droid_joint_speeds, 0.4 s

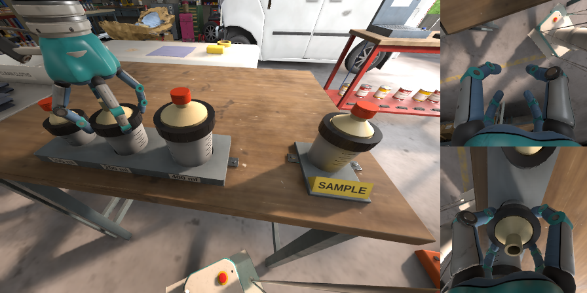R joints 80 6 -71 68 -104 88 -38, 435 70 91, 0 1 -100, 41 -91 -1, 75, tips 0 -44 122, 45 0 123, 0 45 122, -44 0 122. L joints 78 96 -74 126 -78 82 -44, 348 380 218, 0 0 -100, 0 -100 0, 58, tips 0 35 123, 35 0 123, 0 -36 123, -36 0 123. Torso joints 505. Base. Head -21 46. Camera 149 -29 250, 65 -25 -72, -36 -93 0

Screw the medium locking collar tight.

[-0.11, -0.03, 0.17, 0.02, -0.18, 0.13, 1.98, 0.52, 0.000, 0.000, 0.000, 0.000, 0.000, 0.000, 0.000, 0.000, 0.000, 0.000, 0.000, 0.000, 0.00, 0.00, 0.00, 0.00, 0.00, 0.00, 0.00, 0.54, 0.000, 0.000, 0.000, 0.000, 0.000, 0.000, 0.000, 0.000, 0.000, 0.000, 0.000, 0.000, -0.001, 0.000, 0.000, 0.000, 0.00, 0.00]
